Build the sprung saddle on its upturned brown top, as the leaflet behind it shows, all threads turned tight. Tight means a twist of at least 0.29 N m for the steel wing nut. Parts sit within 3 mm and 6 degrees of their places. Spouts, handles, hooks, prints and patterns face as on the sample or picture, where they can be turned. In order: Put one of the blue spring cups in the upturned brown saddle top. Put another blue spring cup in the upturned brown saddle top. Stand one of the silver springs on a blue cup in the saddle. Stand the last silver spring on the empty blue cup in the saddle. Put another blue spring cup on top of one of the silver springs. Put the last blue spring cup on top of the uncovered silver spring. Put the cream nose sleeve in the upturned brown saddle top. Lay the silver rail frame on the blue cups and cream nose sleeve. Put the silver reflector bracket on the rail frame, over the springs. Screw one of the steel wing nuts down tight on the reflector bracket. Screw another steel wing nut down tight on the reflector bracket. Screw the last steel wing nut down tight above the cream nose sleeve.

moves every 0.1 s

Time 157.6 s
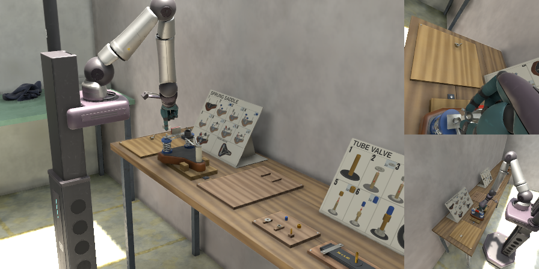C518 R459672794500600501494499600005t515532624i516559626m506544569r490541561l479541555e463537740

hold
R499500499
hold
Rt502505499m500500499
hold
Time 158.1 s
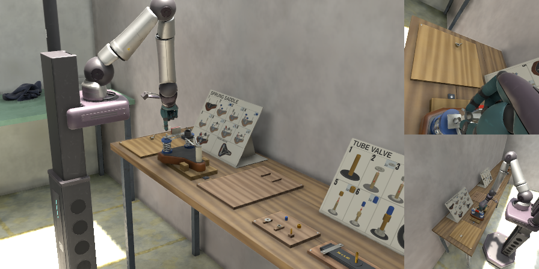C518 R459672794500600501494499600005t515532624i516559626m506544569r490541561l479541555e463537740

R499503500
R499508500500500501500
R499511501
R499511500t499505499
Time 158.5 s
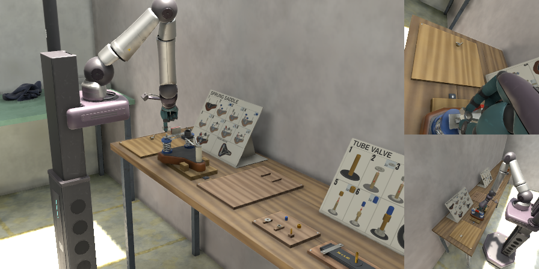C518 R459674794499600501494499600005t517532624i516559626m506544568r490541561l479541555e465539740

R499508500
R499507499
R499507499
R499507499
